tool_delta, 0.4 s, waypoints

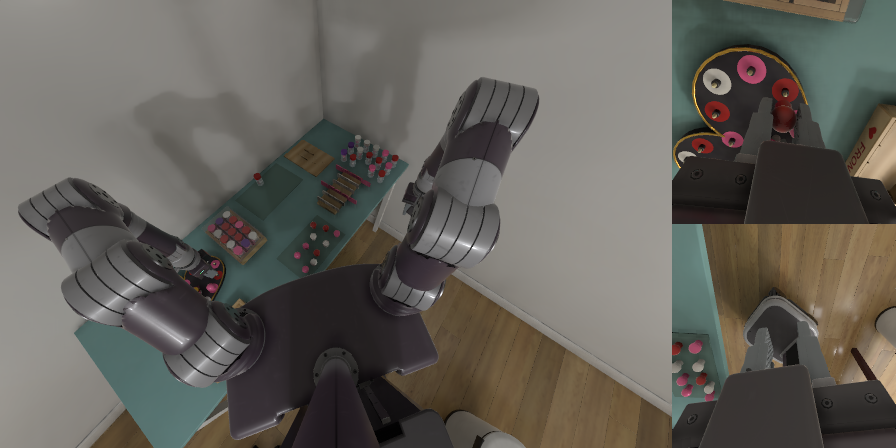R 263 681 391, 0 100 0, 92 0 -39, 28. L -460 807 216, 0 100 0, 77 0 -64, 25. Base. Head -17 63. Camera 885, 0 89 45, 100 0 0

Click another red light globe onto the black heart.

R500500500 L500501504500500500475 B500500500
